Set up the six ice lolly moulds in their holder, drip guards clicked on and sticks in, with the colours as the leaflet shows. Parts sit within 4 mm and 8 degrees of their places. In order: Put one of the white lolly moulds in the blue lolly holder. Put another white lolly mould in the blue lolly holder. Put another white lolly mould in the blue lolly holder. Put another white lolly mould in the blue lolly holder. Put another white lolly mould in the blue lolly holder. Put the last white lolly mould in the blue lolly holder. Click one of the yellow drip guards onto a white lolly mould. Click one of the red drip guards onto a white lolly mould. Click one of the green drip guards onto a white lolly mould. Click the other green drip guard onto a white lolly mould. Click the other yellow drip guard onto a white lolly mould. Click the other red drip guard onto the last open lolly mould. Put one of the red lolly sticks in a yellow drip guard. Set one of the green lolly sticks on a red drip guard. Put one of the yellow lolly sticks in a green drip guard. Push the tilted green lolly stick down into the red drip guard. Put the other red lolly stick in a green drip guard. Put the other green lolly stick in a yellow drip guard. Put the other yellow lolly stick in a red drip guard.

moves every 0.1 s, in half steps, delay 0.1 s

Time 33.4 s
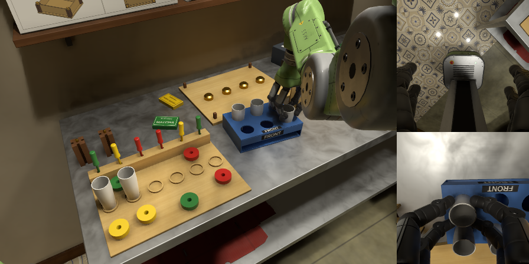C540 R557618412500600500406500467020t519481646i518518646m482518646r482482646e548554335 L450584266500600500539500592126t518574647i518426647m482426647r482574647e494542206

Ri500506501m500506501r500494501
Rt500497501i500504501
R500484498
R500458498
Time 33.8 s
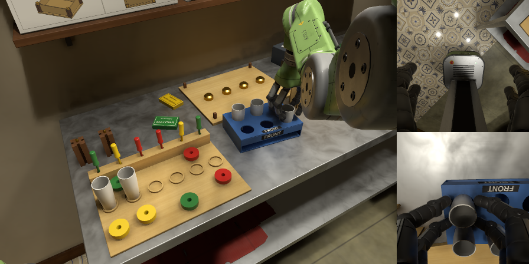C540 R557618412500600500406500467032t519476646i518524647m482524646r482476646e548554335 L450584266500600500539500592126t518574647i518426647m482426647r482574647e494542206

R484444487
R454446470500498500500
R428460456
R413476449498496500500
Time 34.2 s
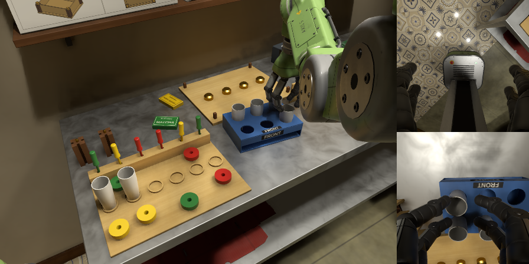C540 R553609410500600501406500467032t519476647i518525647m482524647r482475647e546554333 L450584266500600500539500592126t518574647i518426647m482426647r482574647e494542206

R407488447
R405492446498496502500
R406496444498496502500
R406496444498496502500
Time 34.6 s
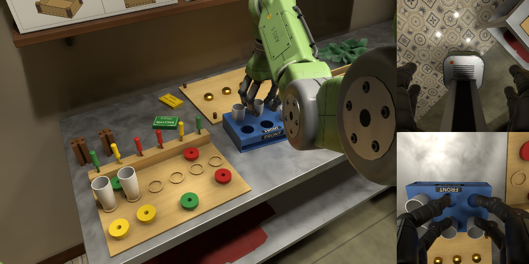C540 R533605399500600501407501464032t519476647i518525647m482524647r482475647e539557324 L450584266500600500539500592126t518574647i518426647m482426647r482574647e494542206

R407496447500496500500
R407498447500496500500
R406498444498496502500
R406498444498496502500
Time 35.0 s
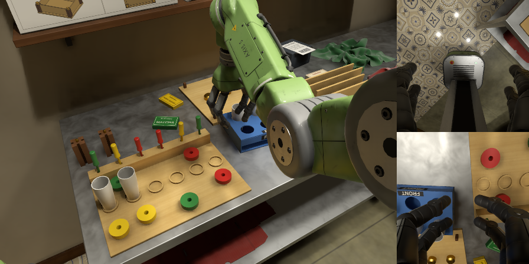C540 R513605389501600501408501462032t519476647i518525647m482524647r482475647e533560316 L450584266500600500539500592126t518574647i518426647m482426647r482574647e494542206

R408500445500496502500
R407500447500496502500
R407500447500496502500
R407498447500496502500
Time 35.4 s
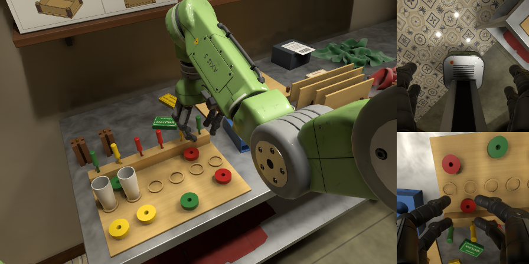C540 R493605377501600500409501459032t519476647i518525647m482524647r482475647e528561311 L450584266500600500539500592126t518574647i518426647m482426647r482574647e494542206

R408500445500496502500
R407502447500496502500
R407502447500496502500
R409504447500496502500
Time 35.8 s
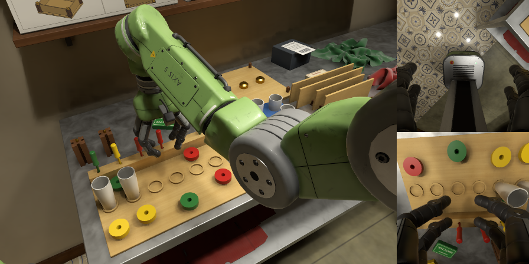C540 R472605366501600501410501456032t519476647i518525647m482524647r482475647e521561309 L450584266500600500539500592126t518574647i518426647m482426647r482574647e494542206

R419506450
R437510462500498502500
R461508476
R485504490
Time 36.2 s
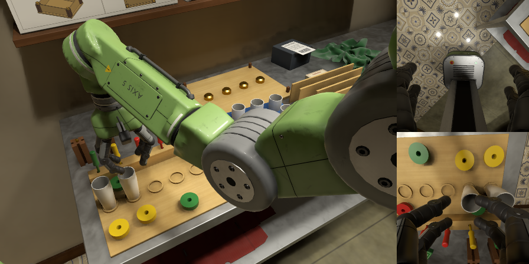C540 R455607357501600501411501454032t519476647i518525647m482524647r482475647e513561309 L450584266500600500539500592126t518574647i518426647m482426647r482574647e494542206

hold
hold
hold
hold
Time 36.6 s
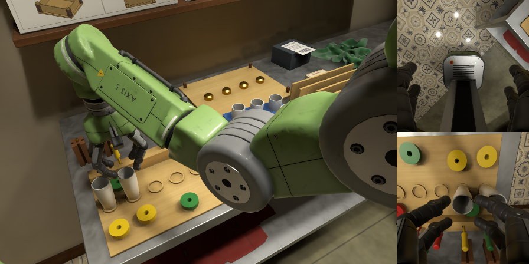C540 R453608355500600500411500454032t519476647i518525647m482524647r482475647e512561308 L450584266500600500539500592126t518574647i518426647m482426647r482574647e494542206

hold
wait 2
R502518500
R502536500
R502538498
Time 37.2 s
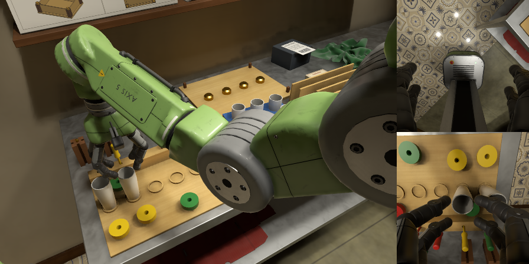C540 R452609356500600500411500454032t519476647i518525647m482524647r482475647e512561308 L450584266500600500539500592126t518574647i518426647m482426647r482574647e494542206

R502528498500500500500t500503500i500496500m500497500r500503500
R502516498t500506500i500494500m500495500r500505500
R500508498m500495500
Rt500506500i500494500m500495500r500505500
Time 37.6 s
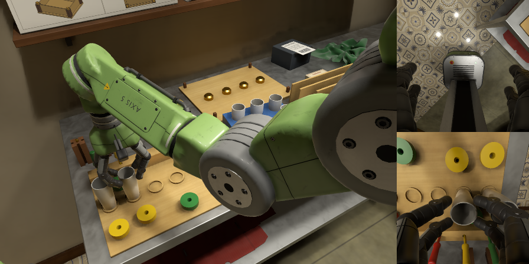C540 R453616356500600500411500454027t519479647i518522647m482522647r482478647e513562308 L450584266500600500539500592126t518574647i518426647m482426647r482574647e494542206

R502500498m500495500r500505500
Rt500504498i500493497m500494498r500506498
R502494498t500510495i500484493m500485494r500514494
R502472498t500511495i500484493m500485494r500514494
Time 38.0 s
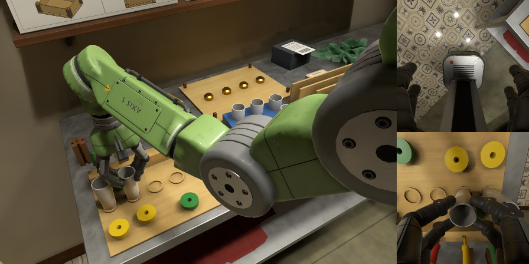C540 R453617356500600500411500454018t519483647i518518647m482518647r482482647e513563308 L450584266500600500539500592126t518574647i518426647m482426647r482574647e494542206

R506442501t500509496i500487495m500488495r500512495
R524420512500502500500t499510497i500486495m500486495r500513495
R545414523t499512495i500483493m500484493r500516493
R565424535500504500500t499513494i500480491m500481492r500519492
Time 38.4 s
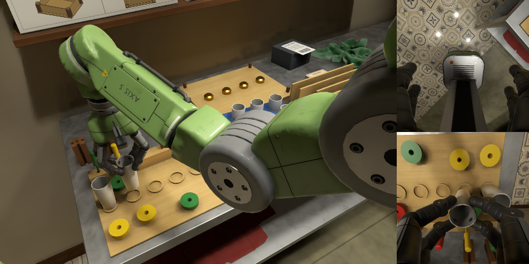C540 R455606357500600500411500455015t519485646i518516646m482516646r482483645e513561309 L450584266500600500539500592126t518574647i518426647m482426647r482574647e494542206

R582440546t500514494
R593458551498504498500t500513495r500518493
R597470554498506498500
R597480554i500481492
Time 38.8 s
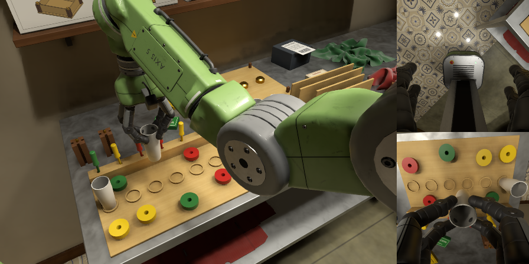C540 R471593366499600500410499457014t519485645i518515646m482516645r482484645e519556311 L450584266500600500539500592126t518574647i518426647m482426647r482574647e494542206

R599486554500504498500
R601490555500504498500t499512495i500482492m500483493r500517493
R601494555500504498500t499511495i500483493r500516494
R599498554500504498500m500484493
